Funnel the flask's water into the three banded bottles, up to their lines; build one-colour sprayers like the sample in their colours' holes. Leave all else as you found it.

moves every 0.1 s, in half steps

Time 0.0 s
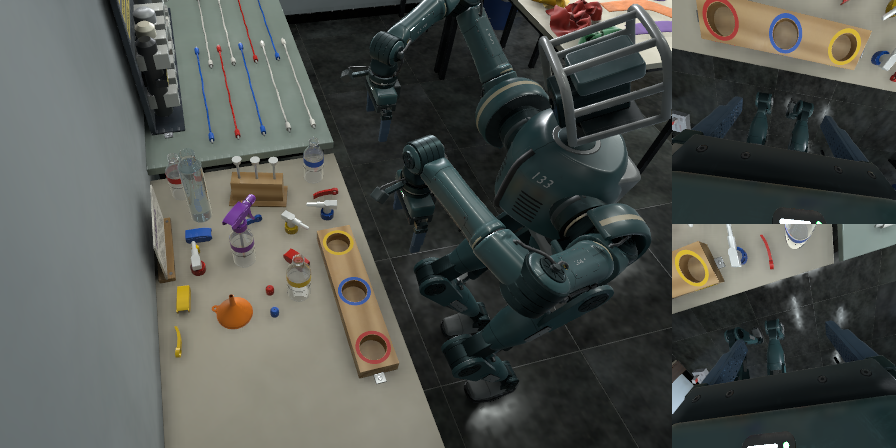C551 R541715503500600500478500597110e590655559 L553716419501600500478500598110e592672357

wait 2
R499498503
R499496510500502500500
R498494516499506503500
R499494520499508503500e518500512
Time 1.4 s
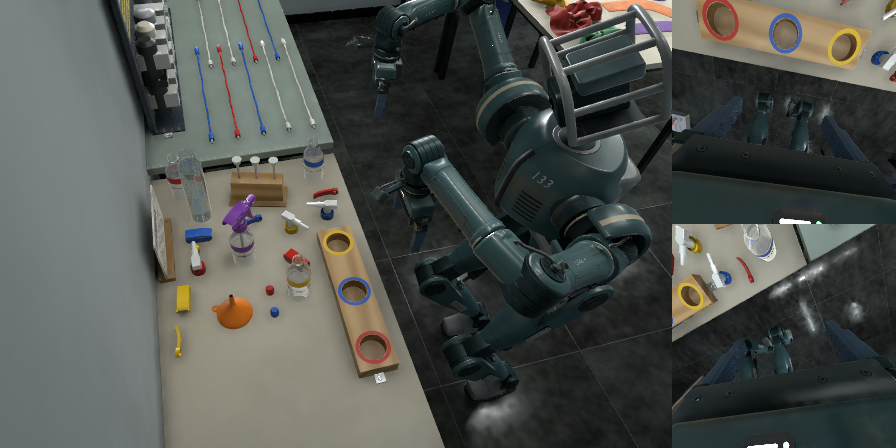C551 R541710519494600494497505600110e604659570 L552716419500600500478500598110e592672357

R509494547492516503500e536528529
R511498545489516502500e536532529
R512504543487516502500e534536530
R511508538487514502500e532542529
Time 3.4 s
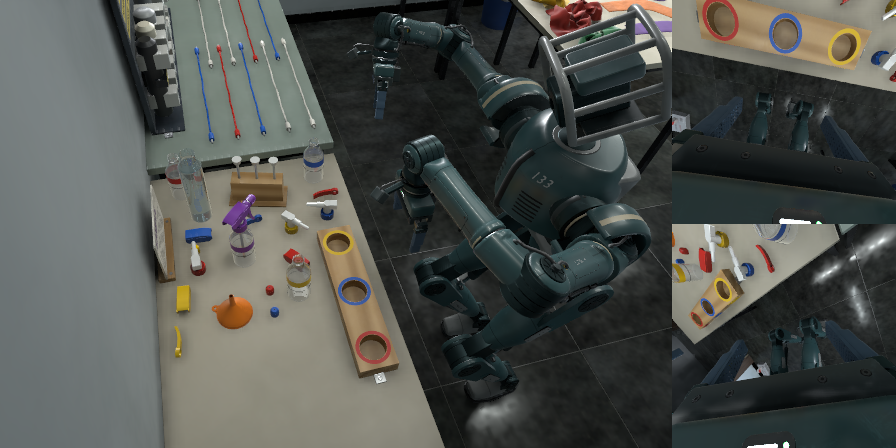C551 R543719520495591458504542591110e598702583 L552716419500600500478500598110e592671357

R494490456508484504500e455488480
R496486465511486505500e461484481 Le501500502
R497484466512488507500e462478480
R496484469514490507500e464474478
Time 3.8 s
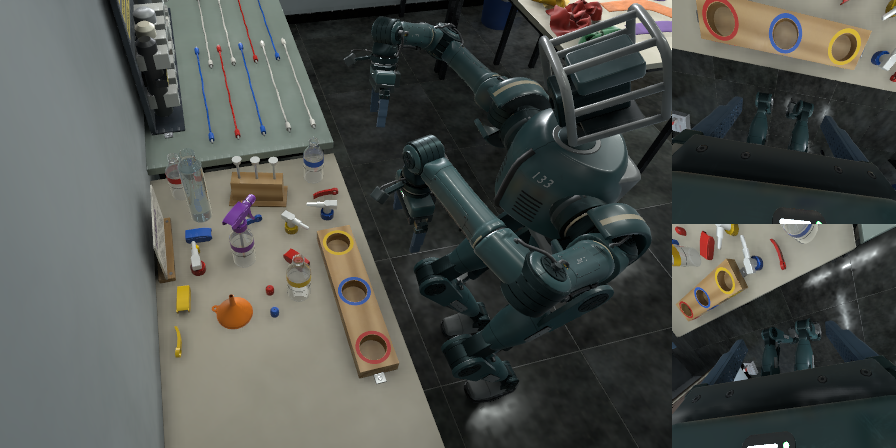C551 R542716510496594466491534594110e589699579 L552716419501600500478500598110e592671357

R497484473514490507500e469470480
R497482478514490507500e476466482
R498482482514492507500e478468481
R499482484514494507500e484464484
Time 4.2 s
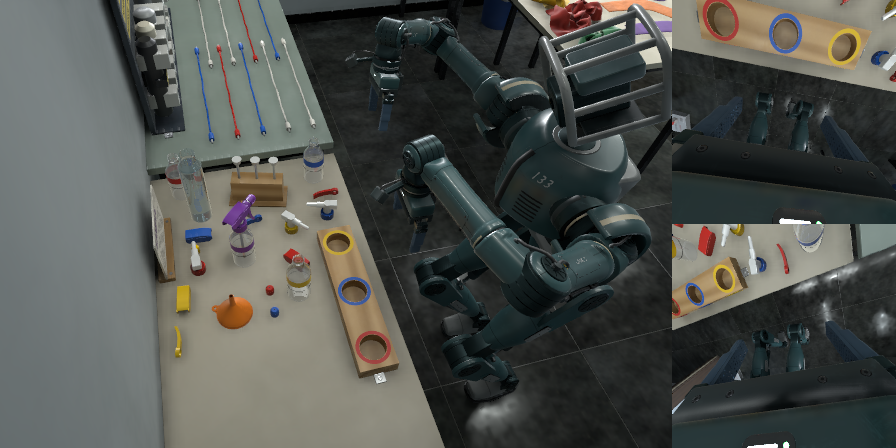C551 R541712505493597476483522596110e583692574 L552716419500600500478500598110e592671357

R499484488514496507500e486466483
R499484491514496507500e490466485
R498486494514498507500e493468486
R499484496512498507500e497470488
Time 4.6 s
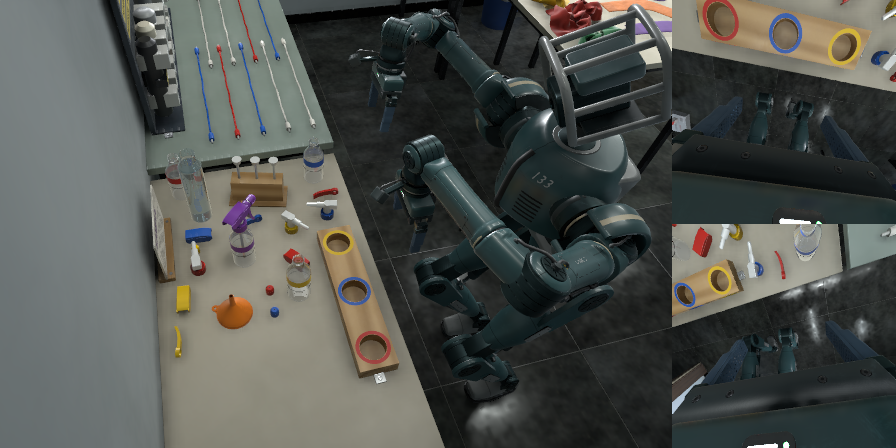C551 R541709503488598487479511597110e581685571 L552716419501600500478500598110e592671357

R499486498512498507500e498474489
R499488498509500506500e499478491
R500490500508500504500e500482493
R500492500507500503500e499486496
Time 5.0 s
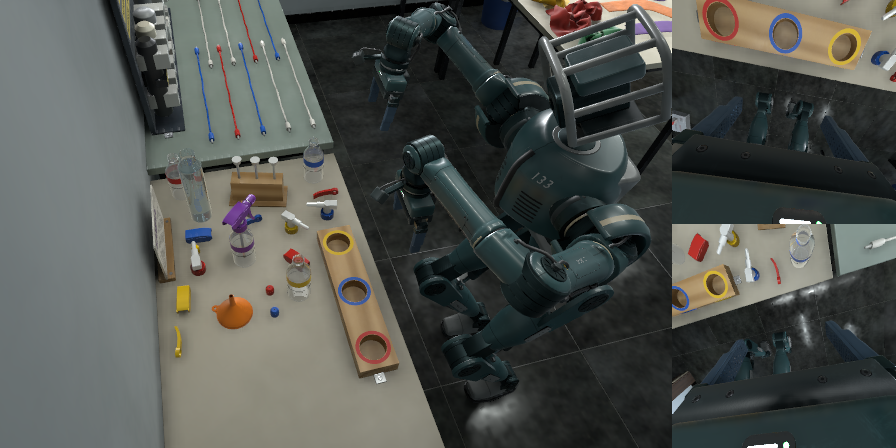C551 R541707503484599493479503598110e581680569 L552716419501600500478500598110e592671357

R500494500504500502500e499488496
hold
R500500500501500502500
hold
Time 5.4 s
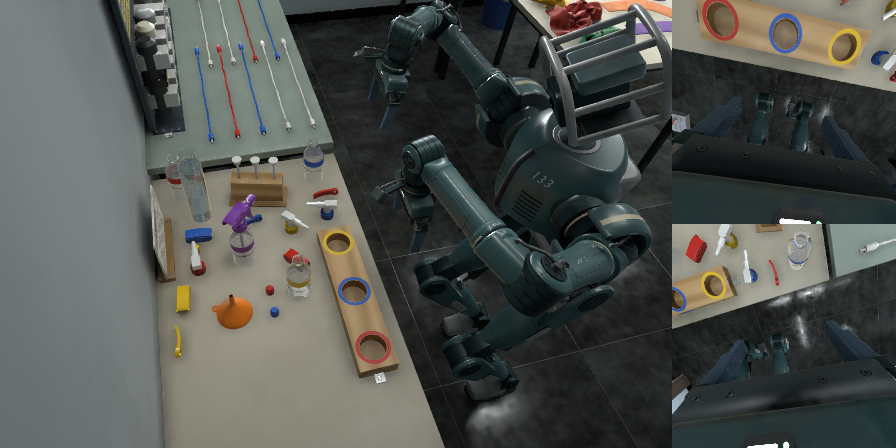C551 R541706503483598496478500598110e581678569 L552716419500600500478500598110e592671357

hold
hold
R500494500 L500496500
R500484500e499484498 L500484500e497490499
R500472500e500468500 L500470500e497474499
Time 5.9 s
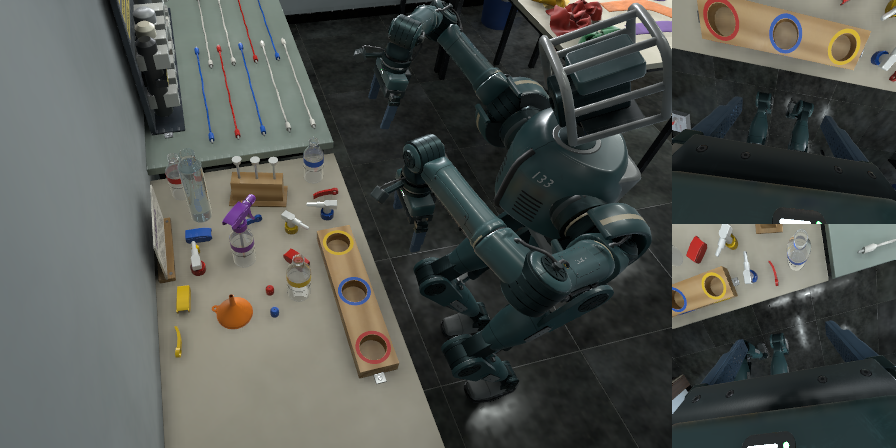C551 R541704503483598496478500598110e581677569 L552714419501600500478500598110e592670357

R500460500e500456500 L500458500e500458500
R500450500e499452498 L500450500e501454502
R500444500e498450497 L500444500e501452502
R500446500e498452497 L500448500e501452502
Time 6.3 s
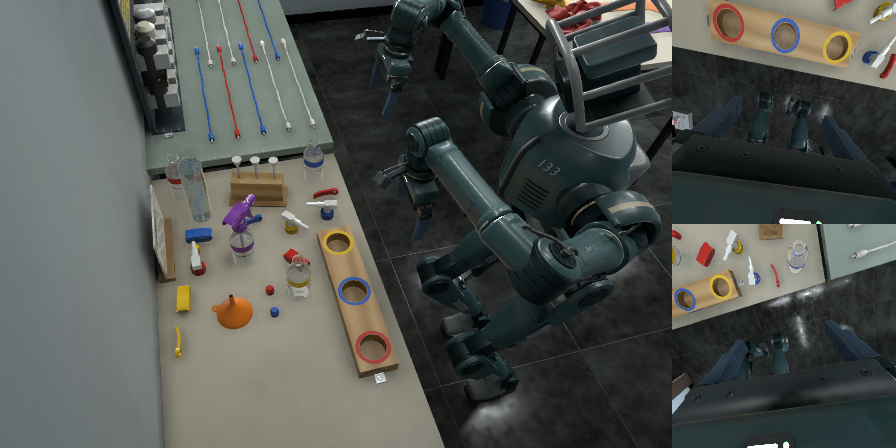C551 R541694503483598496479500598110e581667568 L552704419500600500478500598110e592661357

R500454500e499456498 L500454500e501454502
R500460500e500458500 L500460500e500458500
R500460500e500458500 L500460500e500460500
R500460500e500458500 L500462500e500460500
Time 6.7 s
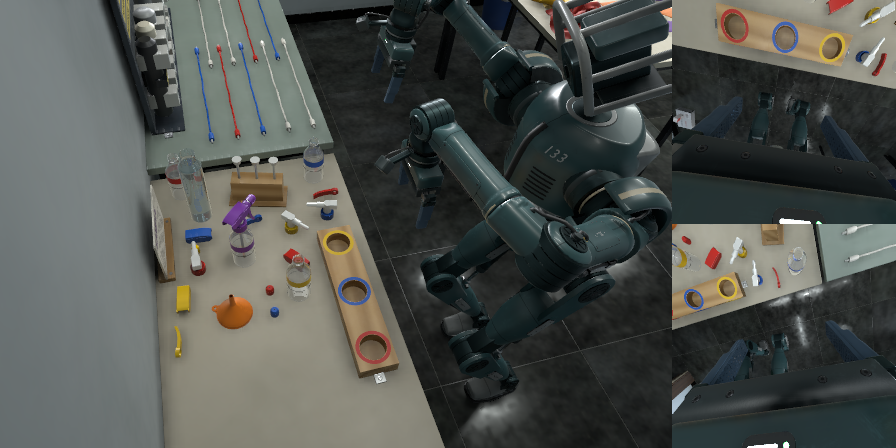C551 R541684503483598496478500598110e581658568 L552694419500600500478500598110e592651357

R500460500e500458500 L500460500e500460500
R500458500e500458500 L500458500e500458500
R500458500e499458498 L500456500e500458500
R500462500e500460500 L500460500e500460500
